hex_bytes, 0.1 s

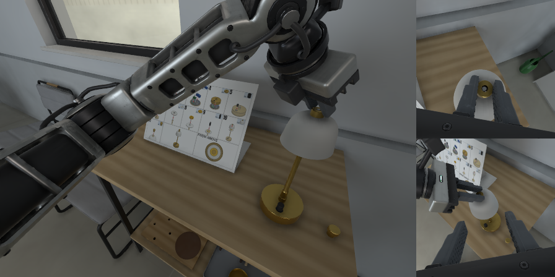R 269 22 182, -27 71 65, 92 0 39, 56. L 203 138 291, 64 70 31, 43 0 -90, 21. Base. Head 7 36. Camera 1252, 0 59 81, 100 0 0

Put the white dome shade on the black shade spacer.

8008008008008008007D47EB800815800800800E0F800800800800800
